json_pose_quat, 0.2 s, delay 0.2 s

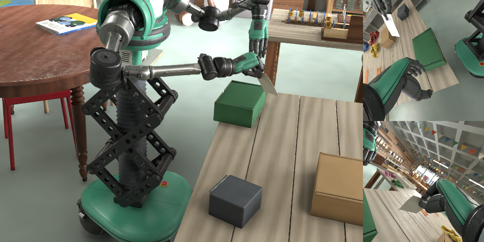R 520 -181 1047, 57 46 -69, 53 44 73, 0, tips 15 41 124, 17 51 125, 6 45 63, -10 43 55, -22 42 51. L 446 180 988, -1 21 -98, -14 97 21, 56, tips 15 -12 124, 21 -82 125, 4 -82 125, -12 -83 122, -28 -85 109. Base. Camera 669 -1776 1710, -23 85 -48, 96 27 3
{"right": {"position": [0.520, -0.181, 1.047], "rotation": [0.173, 0.391, 0.831, 0.356], "gripper": 0.000, "thumb": [0.015, 0.041, 0.124], "index": [0.017, 0.051, 0.125], "middle": [0.006, 0.045, 0.063], "ring": [-0.010, 0.043, 0.055], "little": [-0.022, 0.042, 0.051]}, "left": {"position": [0.446, 0.180, 0.988], "rotation": [0.004, -0.072, 0.992, 0.107], "gripper": 0.056, "thumb": [0.015, -0.012, 0.124], "index": [0.021, -0.082, 0.125], "middle": [0.004, -0.082, 0.125], "ring": [-0.012, -0.083, 0.122], "little": [-0.028, -0.085, 0.109]}, "base": [0.000, 0.000, 0.000]}

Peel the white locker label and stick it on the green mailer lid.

{"right": {"position": [0.509, -0.140, 1.047], "rotation": [0.138, 0.321, 0.851, 0.392], "thumb": [0.021, 0.053, 0.120], "index": [0.019, 0.038, 0.120], "ring": [-0.010, 0.044, 0.055], "little": [-0.021, 0.041, 0.051]}, "left": {"position": [0.448, 0.175, 0.990], "rotation": [0.013, 0.015, 0.994, 0.108], "gripper": 0.051, "thumb": [0.015, -0.016, 0.124], "index": [0.021, -0.080, 0.125], "middle": [0.004, -0.081, 0.125], "ring": [-0.012, -0.081, 0.122], "little": [-0.028, -0.083, 0.109]}}
